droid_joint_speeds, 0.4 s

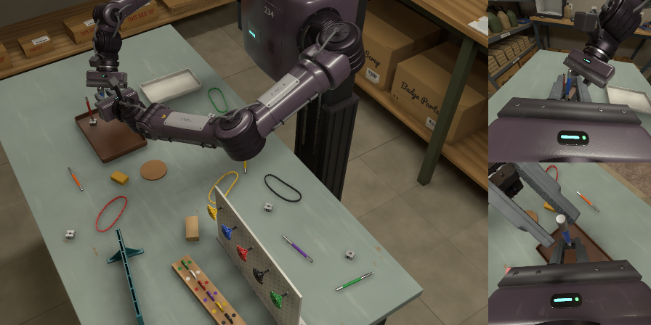R joints 13 67 -22 101 -55 2 49, 506 -283 114, 39 51 -77, 80 -60 0, 19. L joints 71 8 -103 75 1 11 72, 505 -270 190, 12 -96 -26, -99 -12 0, 23. Torso joints 772. Base. Camera 793 975 1191, -35 -58 -73, -85 53 -1

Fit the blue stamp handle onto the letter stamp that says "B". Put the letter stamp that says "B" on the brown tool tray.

[0.00, -0.01, -0.01, -0.01, 0.01, -0.01, -0.01, 1.00, 0.04, 0.12, -0.06, 0.13, 0.06, 0.00, 0.03, 0.79, 0.005, 0.000, 0.000, 0.000]
